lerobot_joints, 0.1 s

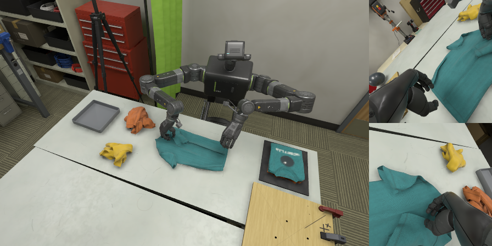R joints 108 52 -83 107 76 -103 110, 534 -254 34, -18 29 -94, 50 -80 -34, 14, tips 15 34 124, 22 62 126, 4 64 125, -13 63 122, -29 67 110. L joints 131 37 -99 110 79 -64 55, 553 63 121, 0 0 -100, -91 42 0, 30, tips 15 -24 124, 21 -69 125, 4 -69 125, -13 -70 122, -28 -72 109. Torso joints 102. Base. Camera 1304 6 1026, -66 -16 -73, -25 97 2
{"right_j1.pos": 107.8, "right_j2.pos": 52.1, "right_j3.pos": -83.4, "right_j4.pos": 106.9, "right_j5.pos": 76.1, "right_j6.pos": -102.6, "right_j7.pos": 110.1, "right_grip.pos": 15, "right_thumb_x.pos": 15.2, "right_thumb_y.pos": 34.1, "right_thumb_z.pos": 123.9, "right_index_x.pos": 21.9, "right_index_y.pos": 62.3, "right_index_z.pos": 125.6, "right_middle_x.pos": 4.0, "right_middle_y.pos": 64.3, "right_middle_z.pos": 125.5, "right_ring_x.pos": -12.9, "right_ring_y.pos": 62.8, "right_ring_z.pos": 122.0, "right_little_x.pos": -28.6, "right_little_y.pos": 67.1, "right_little_z.pos": 110.4, "left_j1.pos": 130.6, "left_j2.pos": 36.6, "left_j3.pos": -99.4, "left_j4.pos": 110.5, "left_j5.pos": 79.3, "left_j6.pos": -64.2, "left_j7.pos": 54.5, "left_grip.pos": 31, "left_thumb_x.pos": 15.1, "left_thumb_y.pos": -24.1, "left_thumb_z.pos": 124.3, "left_index_x.pos": 21.1, "left_index_y.pos": -68.8, "left_index_z.pos": 125.3, "left_middle_x.pos": 4.2, "left_middle_y.pos": -69.4, "left_middle_z.pos": 125.1, "left_ring_x.pos": -13.0, "left_ring_y.pos": -70.3, "left_ring_z.pos": 121.8, "left_little_x.pos": -27.6, "left_little_y.pos": -71.8, "left_little_z.pos": 109.0, "t1.pos": 101.9, "forward.pos": 0.0, "left.pos": 0.0, "turn_left.pos": 0.0}

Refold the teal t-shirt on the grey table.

{"right_j1.pos": 108.1, "right_j2.pos": 52.2, "right_j3.pos": -83.6, "right_j4.pos": 107.0, "right_j5.pos": 75.4, "right_j6.pos": -103.0, "right_j7.pos": 109.8, "right_grip.pos": 32, "right_thumb_x.pos": 15.5, "right_thumb_y.pos": 23.8, "right_thumb_z.pos": 124.4, "right_index_x.pos": 20.6, "right_index_y.pos": 69.2, "right_index_z.pos": 125.4, "right_middle_x.pos": 4.5, "right_middle_y.pos": 69.8, "right_middle_z.pos": 125.1, "right_ring_x.pos": -12.9, "right_ring_y.pos": 69.7, "right_ring_z.pos": 122.0, "right_little_x.pos": -27.1, "right_little_y.pos": 70.4, "right_little_z.pos": 109.4, "left_j1.pos": 130.6, "left_j2.pos": 36.6, "left_j3.pos": -99.4, "left_j4.pos": 110.5, "left_j5.pos": 79.3, "left_j6.pos": -64.3, "left_j7.pos": 54.5, "left_grip.pos": 32, "left_thumb_x.pos": 15.2, "left_thumb_y.pos": -23.8, "left_thumb_z.pos": 124.5, "left_index_x.pos": 21.1, "left_index_y.pos": -69.2, "left_index_z.pos": 125.7, "left_middle_x.pos": 3.8, "left_middle_y.pos": -69.2, "left_middle_z.pos": 125.3, "left_ring_x.pos": -13.1, "left_ring_y.pos": -70.3, "left_ring_z.pos": 121.9, "left_little_x.pos": -27.3, "left_little_y.pos": -71.5, "left_little_z.pos": 108.8, "t1.pos": 101.9, "forward.pos": 0.1, "left.pos": -0.2, "turn_left.pos": 0.0}
